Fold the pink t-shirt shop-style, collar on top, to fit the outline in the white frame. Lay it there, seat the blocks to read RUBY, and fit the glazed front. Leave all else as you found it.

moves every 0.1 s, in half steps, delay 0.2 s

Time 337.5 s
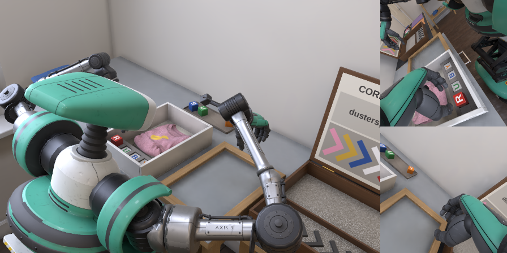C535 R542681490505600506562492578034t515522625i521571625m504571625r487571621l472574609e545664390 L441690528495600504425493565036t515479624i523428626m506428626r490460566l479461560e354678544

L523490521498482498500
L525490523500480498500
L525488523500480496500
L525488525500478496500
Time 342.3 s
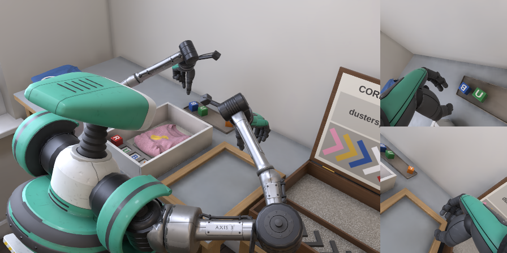C535 R543681490505600506562492578034t515522625i521571625m504571625r487571621l472574609e545664390 L498690594499600500521500402037t515479624i523427626m506428626r490460566l479461560e429675548

L517530521502478500500
L515532519502480500500
L513532519500482500500
L513532517502484498500
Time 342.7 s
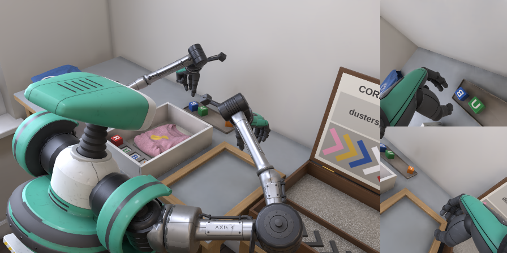C535 R543681490505600506562492578034t515522625i521571625m504571625r487571621l472574609e545664390 L501696599499600500537500407037t515479624i523427626m506428626r490460566l479461560e437674544

L513526515502484498500
L507516510
L502504504500496500500
hold
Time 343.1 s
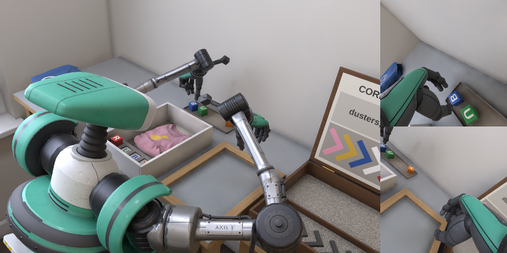C535 R543681490505600506562492578034t515522625i521571625m504571625r487571621l472574609e545664390 L504703602500600500547500412037t515479624i523427626m506428626r490460566l479461560e443673539

hold
hold
L500504500
L500508498
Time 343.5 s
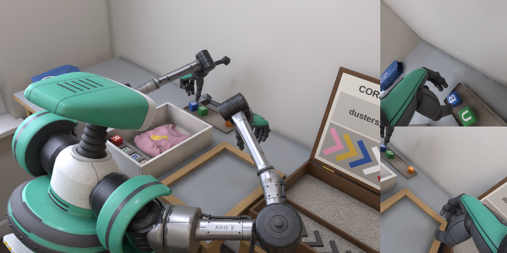C535 R542681490505600506562492578034t515522625i521571625m504571625r487571621l472574609e545664390 L504703602500600500547500412037t515479624i523427626m506428626r490460566l479461560e443673539

L498512498
L498514498
L498516498
L498516498
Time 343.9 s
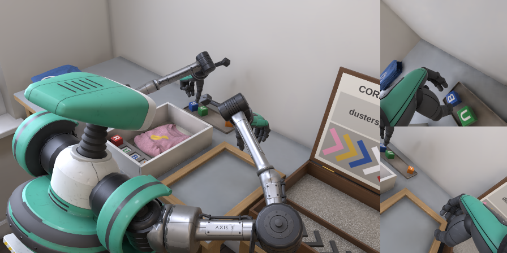C535 R543681490505600506562492578034t515522625i521571625m504571625r487571621l472574609e545664390 L504705602500600500547500412037t515479624i523427626m506428626r490460566l479461560e442675539

L498512498
L498510498
L498506498502498500500
hold
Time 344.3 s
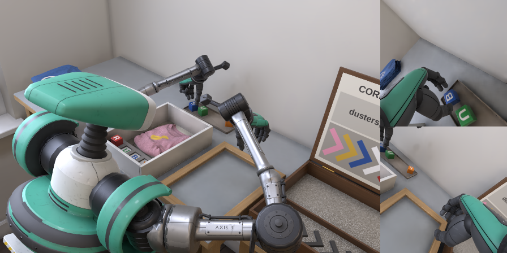C535 R543681490505600506562492578034t515522625i521571625m504571625r487571621l472574609e545664390 L504708602500600500547500412037t515479624i523427626m506428626r490460566l479461560e441677540

L500500500500500500500
L500498500
hold
L500500498
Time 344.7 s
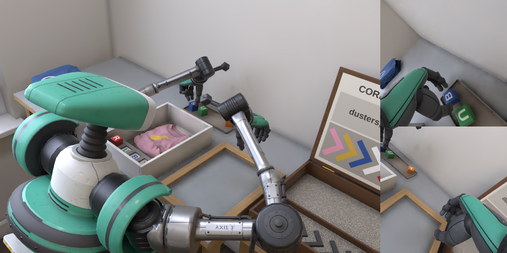C535 R543681490505600506562492578034t515522625i521571625m504571625r487571621l472574609e545664390 L503708602500600500548500412037t515479624i523427626m506428626r490460566l479461560e441677540

L500504500
L500508500
L500510500
L500510500500500498500
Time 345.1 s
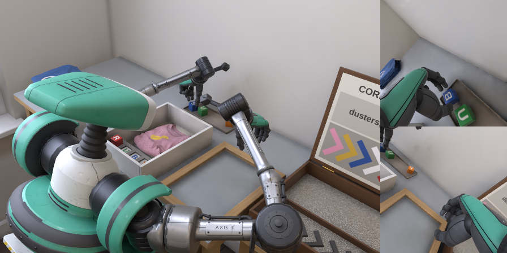C535 R543681490505600506562492578034t515522625i521571625m504571625r487571621l472574609e545664390 L503709602500600500548500412037t515479624i523427626m506428626r490460566l479461560e441678540

L500512500
L500512500
L498510500
L498504500
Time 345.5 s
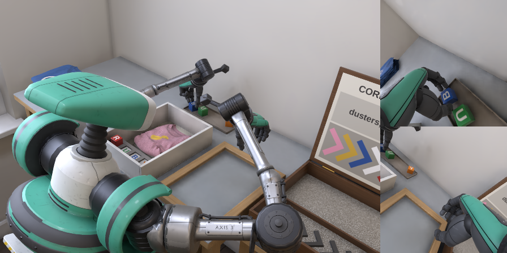C535 R542681490505600506562492578034t515522625i521571625m504571625r487571621l472574609e545664390 L504712602500600500548500412037t515479624i523427626m506428626r490460566l479461560e441679541

L500502500
hold
hold
hold
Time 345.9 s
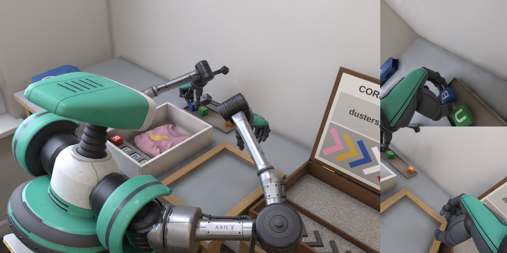C535 R543681490505600506562492578034t515522625i521571625m504571625r487571621l472574609e545664390 L504713602500600500548500412037t515479624i523427626m506428626r490460566l479461560e441680541

Lt500495500i500506500m500506500
hold
Lt500495500i500506500m500506500
Lt500501500i500506500m500506500
Lt500496499i500503499m500503499r500500499l500500499
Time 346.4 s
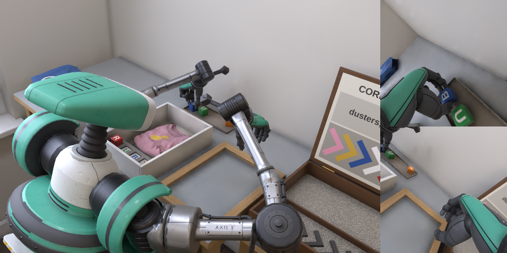C535 R543681490505600506562492578034t515522625i521571625m504571625r487571621l472574609e545664390 L504712602500600500548500412028t515475625i524432626m506433626r490460566l479461560e441680541

Lt501489498i500504499m500503498r500500497l500500498
Lt502483496i499504498m500504497l500500497
Lt501485496r500500497
Li499507498m499507498r500500497l501499497
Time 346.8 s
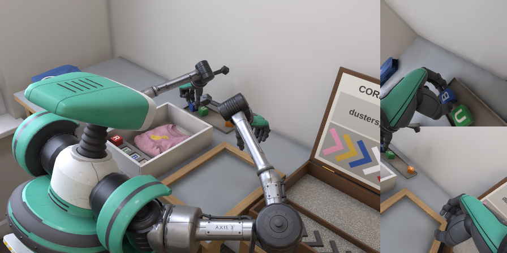C535 R543681490505600506562492578034t515522625i521571625m504571625r487571621l472574609e545664390 L504713602500600500548500412026t515474624i524434626m507434625r490460564l479461558e441680541

Lt501487497i499508498m499508498r500500497
Lr500500497l501499498
Lr500500497l500500498
hold
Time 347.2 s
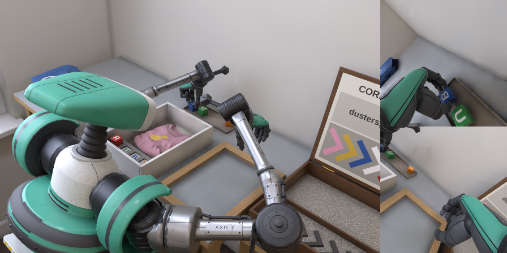C535 R543681490505600506562492578034t515522625i521571625m504571625r487571621l472574609e545664390 L504713602500600500548500412026t515474624i523434625m506434626r490460560l479460555e441680541

Lr500499498l500500498
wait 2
L498480498500502500500r499499499l500499499
L496464498500504500500e492480508
L496452496500506500500
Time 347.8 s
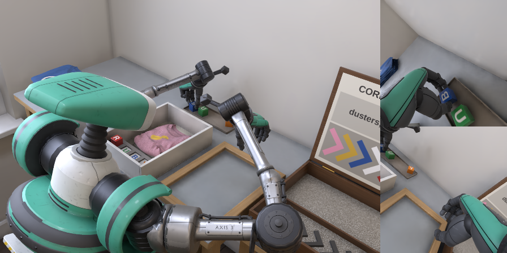C535 R543681490505600506562492578034t515522625i521571625m504571625r487571621l472574609e545664390 L504712602500600500547500412026t515474624i523434625m506434626r490459557l479460552e441679541

L496454494498506502500r500499499l500499499
L496454492498508500500
L494460492500510500500
L489464489500514500500
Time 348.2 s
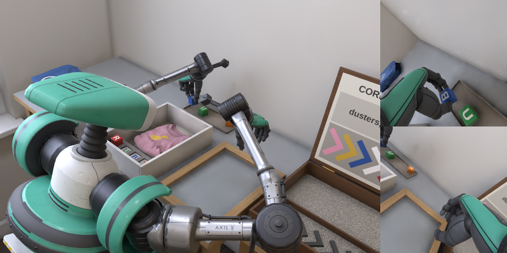C535 R543681490505600506562492578034t515522625i521571625m504571625r487571621l472574609e545664390 L503702601500600499543499410026t515474624i523434625m506434626r490458556l478458551e439675542

L489466485500520500500
L487464481500522500500
L485466477500522500500
L485468473500524500500
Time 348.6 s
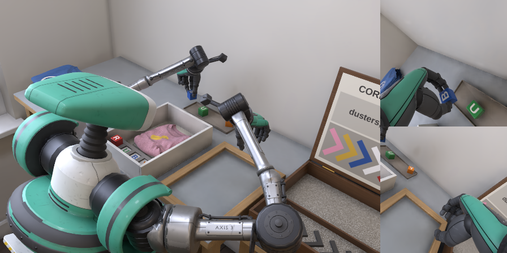C535 R543681490505600506562492578034t515522625i521571625m504571625r487571621l472574609e545664390 L501695598500600500532500405026t515474624i523434625m506434626r490458556l478458551e433675546

L482472471498526500500
L482474469498526500500
L482480467498526500500
L482486467500526502500
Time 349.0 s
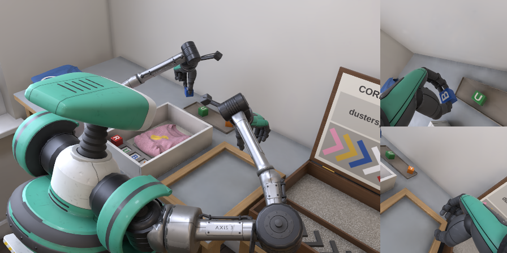C535 R543681490505600506562492578034t515522625i521571625m504571625r487571621l472574609e545664390 L498689592500600500515500401026t515474624i523434625m506434626r490458556l478458551e426676550

L482490471500528500500
L482494471498528500500e461506514
L484496471498530500500
L484494469500530500500
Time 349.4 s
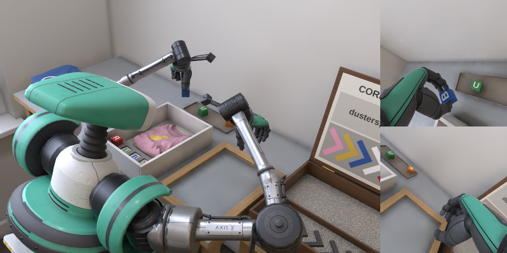C535 R543681490505600506562492578034t515522625i521571625m504571625r487571621l472574609e545664390 L494687586500600500496500400026t515474624i523434625m506434626r490458556l478458551e418678553

L484494469500530500500
L484494469498530500500
L484496469498532500500
L484496469500532500500
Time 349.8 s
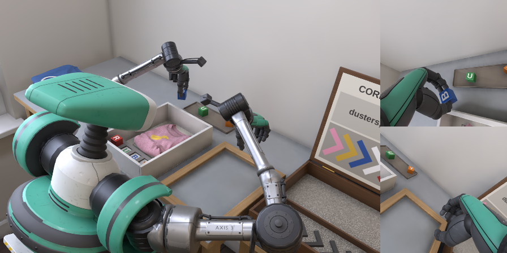C535 R543681490505600506562492578034t515522625i521571625m504571625r487571621l472574609e545664390 L491686580500600500475500403026t515474624i523434625m506434626r490458556l478458551e411680555

L484496469500532500500
L484496469498532500500
L482496467498532500500
L484498467500534500500
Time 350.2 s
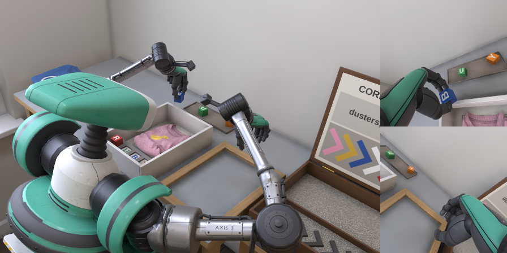C535 R543681490505600506562492578034t515522625i521571625m504571625r487571621l472574609e545664390 L488686574500600500454500411026t515474624i523434625m506434626r490458556l478458551e405682556

L484496467500534500500
L484498467498534500500e468502502
L482496467498532500500
L482496467500532500500
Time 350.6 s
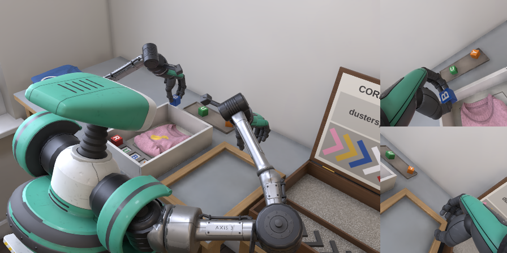C535 R543681490505600506562492578034t515522625i521571625m504571625r487571621l472574609e545664390 L485685567500600500434500425026t515474624i523434625m506434626r490458556l478458551e399684556

L482498465500534500500
L482500463498534500500
L482498465498534500500
L482498465500534500500
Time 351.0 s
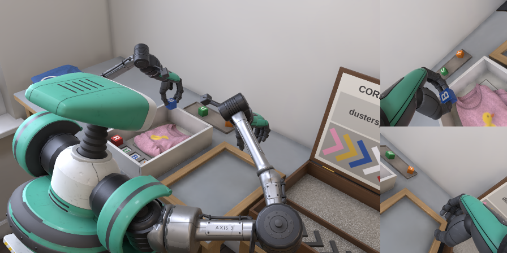C535 R543681490505600506562492578034t515522625i521571625m504571625r487571621l472574609e545664390 L482685560500600500419500442026t515474624i523434625m506434626r490458556l478458551e393685556

L480498465500534500500
L480500463498534500500
L480500463498534500500
L480500463500532500500
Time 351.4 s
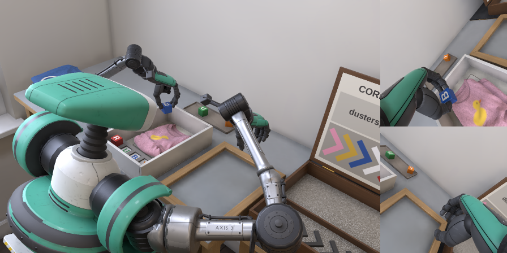C535 R543681490505600506562492578034t515522625i521571625m504571625r487571621l472574609e545664390 L478685552500600500407500463026t515474624i523434625m506434626r490458556l478458551e388686555

L480498463500532500500
L480500463498532500500
L480500463498532500500
L480502463498532500500
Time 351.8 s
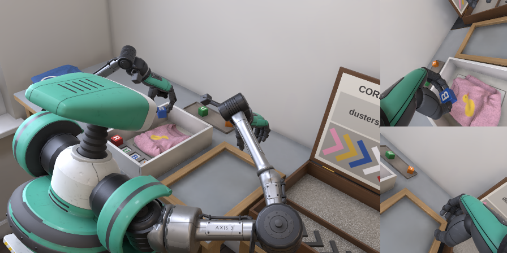C535 R543681490505600506562492578034t515522625i521571625m504571625r487571621l472574609e545664390 L474685545500600500401500485026t515474624i523434625m506434626r490458556l478458551e384687555

L478502463500532500500e482500495
L478502463500532500500e482500497
L478500463500530500500
L480502465498530500500
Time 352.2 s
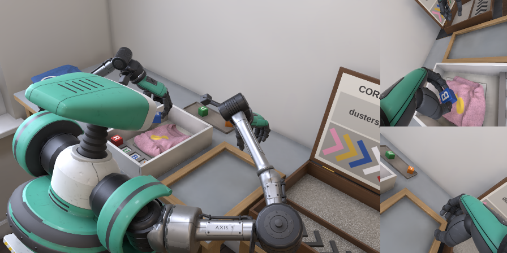C535 R543681490505600506562492578034t515522625i521571625m504571625r487571621l472574609e545664390 L470685537500600500400500508026t515474624i523434625m506434626r490458556l478458551e381688554

L482502465498530500500
L480502465500530500500
L480502465500528500500
L480502467500526500500
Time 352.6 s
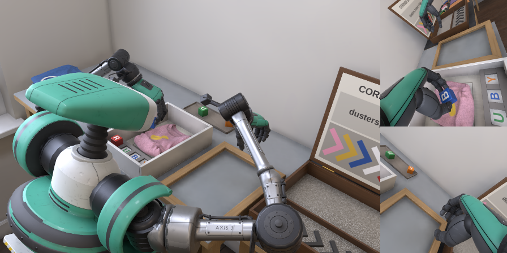C535 R543681490505600506562492578034t515522625i521571625m504571625r487571621l472574609e545664390 L466686530500600500404500528026t515474624i523434625m506434626r490458556l478458551e379689553

L480504467498526500500
L480504467498526500500
L480502469500526500500
L480502469500524502500
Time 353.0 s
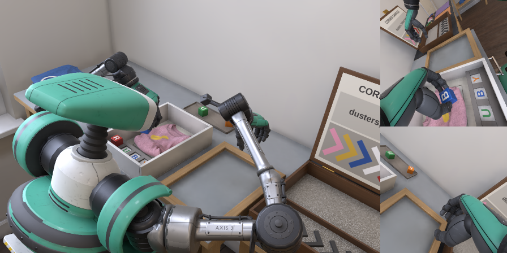C535 R543681490505600506562492578034t515522625i521571625m504571625r487571621l472574609e545664390 L462687523501600500411501546026t515474624i523434625m506434626r490458556l478458551e379690553

L480504469500524502500
L480506467500522500500
L478506467500522500500
L478508469498520500500
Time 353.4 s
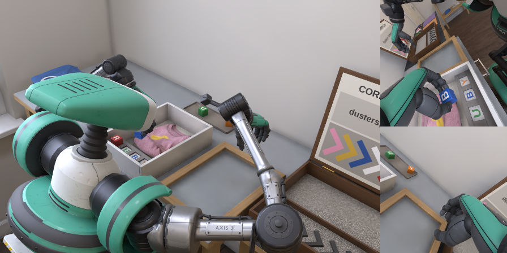C535 R543681490505600506562492578034t515522625i521571625m504571625r487571621l472574609e545664390 L459688517500600500420500560026t515474624i523434625m506434626r490458556l478458551e379692553

L483510475498520500500
L489514483500516500500
L493518488500514500500
L496528494500510500500
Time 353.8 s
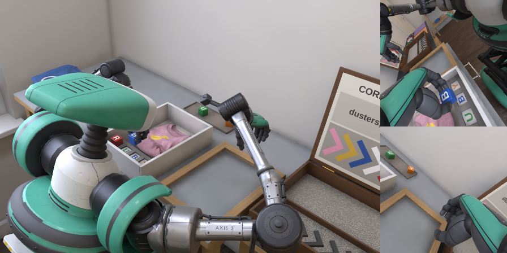C535 R542681490505600506562492578034t515522625i521571625m504571625r487571621l472574609e545664390 L455690512500600500429500570026t515474624i523434625m506434626r490458556l478458551e378693552

L498534496
L498524498500502500500
L500510498
L500500500
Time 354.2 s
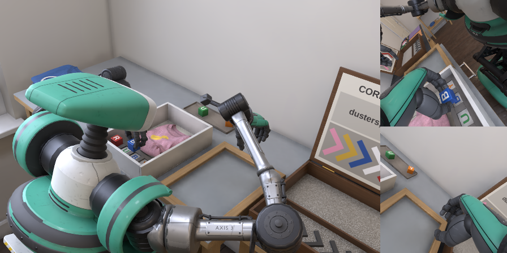C535 R542681490505600506562492578034t515522625i521571625m504571625r487571621l472574609e545664390 L455696511500600500432500573026t515474624i523434625m506434626r490458556l478458551e376696551

hold
hold
L500504500
L500508500
L502512498
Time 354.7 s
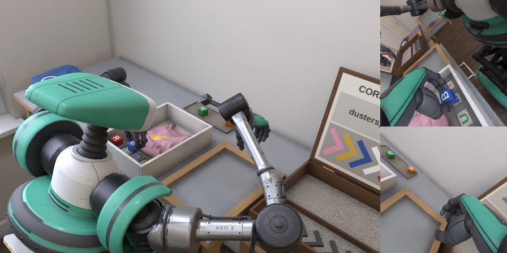C535 R543681490505600506562492578034t515522625i521571625m504571625r487571621l472574609e545664390 L455696511500600500432500574026t515474624i523434625m506434626r490458556l478458551e376696551

L502512498e490498497
L502514498
L500514498500498500500
L500514498t500486496m500507497r500499500
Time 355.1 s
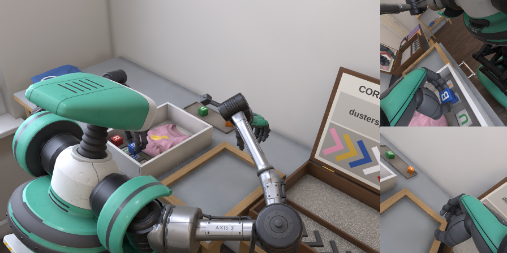C535 R543681490505600506562492578034t515522625i521571625m504571625r487571621l472574609e545664390 L455699511500600500432500573026t515474624i523434625m506434626r490458556l478458551e374696550

L500510498
hold
L500500500
hold
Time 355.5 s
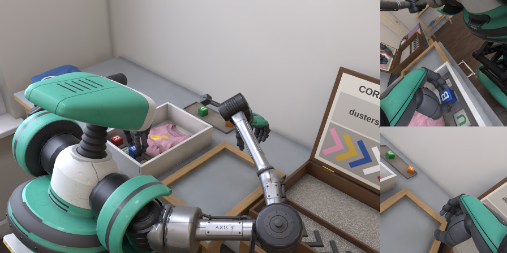C535 R543681490505600506562492578034t515522625i521571625m504571625r487571621l472574609e545664390 L455701510500600500432500573026t514474624i523434625m506434625r490457556l478458551e373696549

L500500500
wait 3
L498502500
L498504500
L498506500
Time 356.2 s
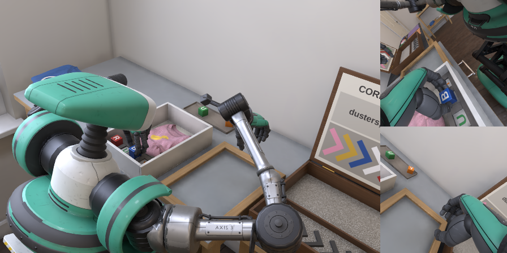C535 R543681490505600506562492578034t515522625i521571625m504571625r487571621l472574609e545664390 L455701510500600500432500573026t514474624i523434625m506434625r490457556l478458551e372696549

L500506498
L500498500
hold
Lt502486497
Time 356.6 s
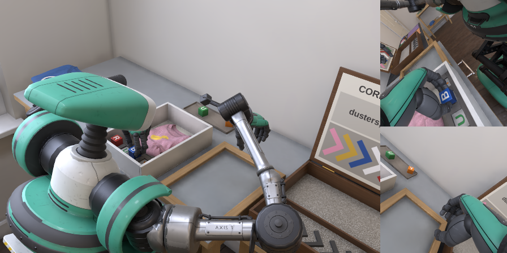C535 R542681490505600506562492578034t515522625i521571625m504571625r487571621l472574609e545664390 L455702510500600500432500573026t514474624i523434625m506434625r490457556l478458551e372696549

hold
hold
hold
hold
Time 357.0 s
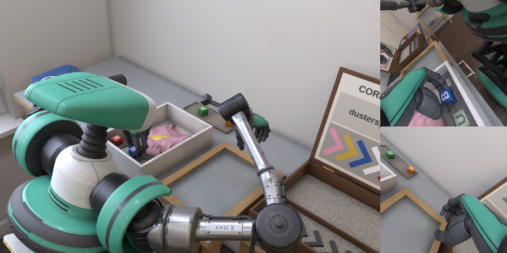C535 R542681490505600506562492578034t515522625i521571625m504571625r487571621l472574609e545664390 L455702510500600500432500573026t515474624i523434625m506434625r490457556l478458551e372696549

L500500498
hold
L498498498
L498498498
L498502498
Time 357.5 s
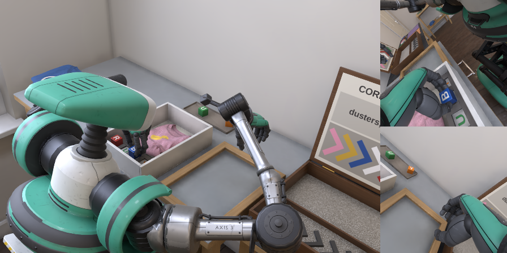C535 R542681490505600506562492578034t515522625i521571625m504571625r487571621l472574609e545664390 L455702510500600500432500573026t515474624i523434625m506434625r490457556l478458551e372696549

L500504498
L500504498
L500504498
L500506500
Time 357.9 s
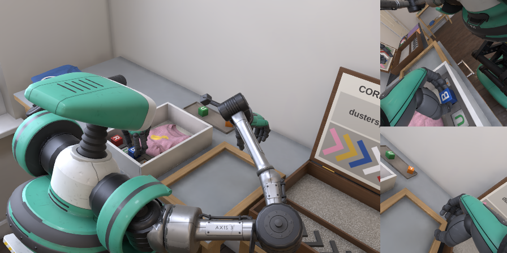C535 R542681490505600506562492578034t515522625i521571625m504571625r487571621l472574609e545664390 L455702510500600500432500573026t515475624i523434625m506434625r490457556l478458551e371696549

L500506500
L500504500
L500504498
L500500500
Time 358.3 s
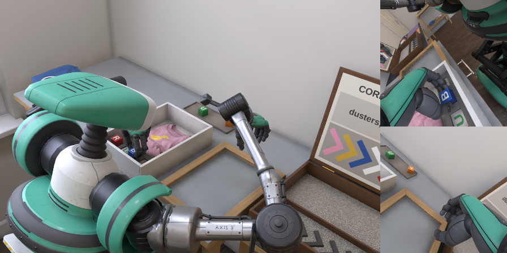C535 R542681490505600506562492578034t515522625i521571625m504571625r487571621l472574609e545664390 L455703510500600500431500573026t515475624i523434625m506435625r490457556l478458551e371696549

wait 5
Lt501493498i500503499m500503499
Lt499500500i500501500m500501500
Lt500501500i500499500m500499500
Lt500501500i500498500m500498500
Lt500502500i500498500m500498500
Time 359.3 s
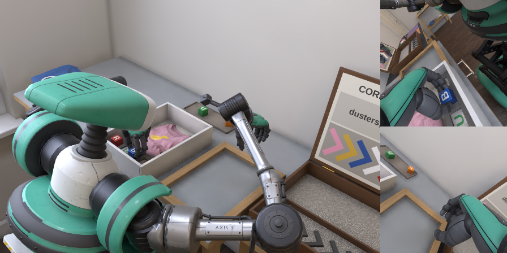C535 R543681490505600506562492578034t515522625i521571625m504571625r487571621l472574609e545664390 L455703510500600500432500573029t515476624i524433625m506433625r490457556l478458551e371696549

Lt500502500i500497500m500497500
Lt500505500i500494500m500493500r500501502l500501503
Lt500503500r500502506
Lr500501505l501502506
Ll500501503
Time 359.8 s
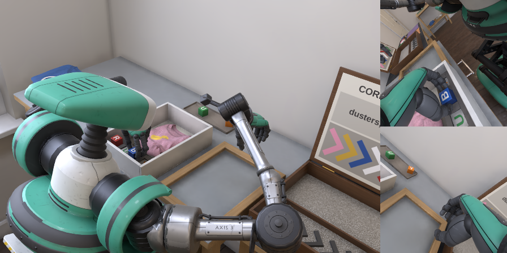C535 R543681490505600506562492578034t515522625i521571625m504571625r487571621l472574609e545664390 L455703510500600500432500573039t514480624i524427625m507426625r490459559l478459553e371696549

Li500499500r500500502l500500502
Lr500500502l500500502
Lt501500500r500500502
Lr500500502
Ll501500501
Lr500501501
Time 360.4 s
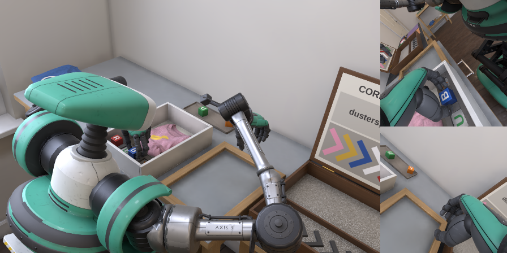C535 R542681490505600506562492578034t515522625i521571625m504571625r487571621l472574609e545664390 L455703510500600500432500573041t515481624i524425625m507425625r490459565l479460558e371696549

Lr500501501l500500501
L500496498r500501501
L500488498l500501501
L498478500502500500500
L500468502502498500500
L500462504500494500500
L502462506500490500500
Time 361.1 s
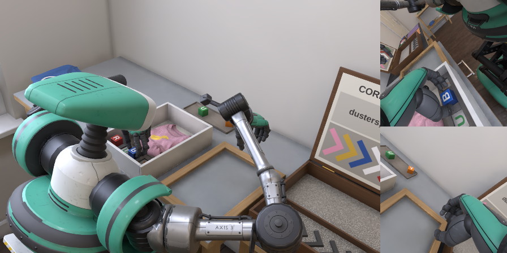C535 R543681490505600506562492578034t515522625i521571625m504571625r487571621l472574609e545664390 L455700510500600500432500573041t515481624i524425625m507425625r490460566l478461560e373696550

L505462510500488500500
L507468512500490500500
L509474512500492500500
L504484508
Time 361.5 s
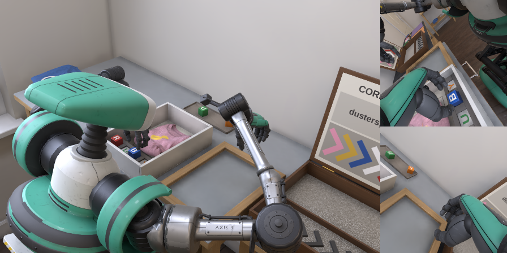C535 R542681490505600506562492578034t515522625i521571625m504571625r487571621l472574609e545664390 L455693512500600500427500568041t515481624i524425625m507425625r490460566l478461560e376693551

hold
hold
hold
L508498506500494500500t500503500i500497500m500497500
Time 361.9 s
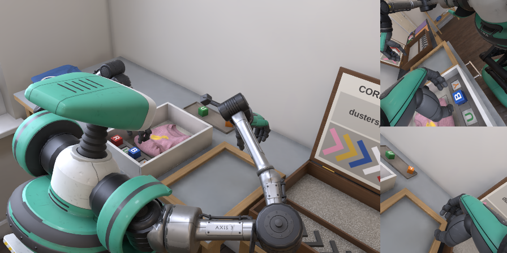C535 R542681490505600506562492578034t515522625i521571625m504571625r487571621l472574609e545664390 L456690513500600500425500566041t515481624i524425625m507425625r490460566l478461560e378693552

L515496513500488500500
L519492519500484500500
L521492519500484500500
L523492521500482500500t500501500
L523492523500482500500
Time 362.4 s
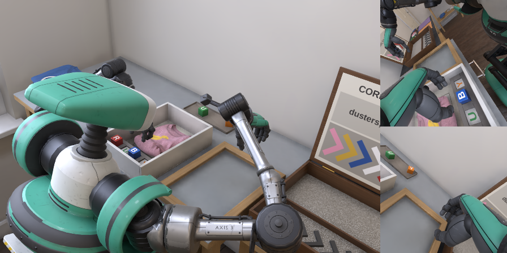C535 R543681490505600506562492578034t515522625i521571625m504571625r487571621l472574609e545664390 L459689516500600500420500560046t515483624i524422625m507422625r490460566l478461560e380692553

L525492525500480500500
L527492525500478500500
L529494525500476500500
L529494527500476500500
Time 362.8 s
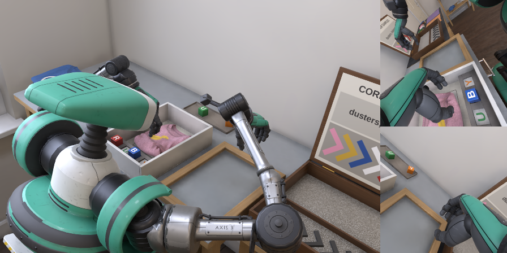C535 R542681490505600506562492578034t515522625i521571625m504571625r487571621l472574609e545664390 L464688521500600500413500549047t515484624i524422625m507422625r490460566l478461560e383691553

L529494527502476500500
L531496526502476500500
L533498526500474500500
L535498526500472500500
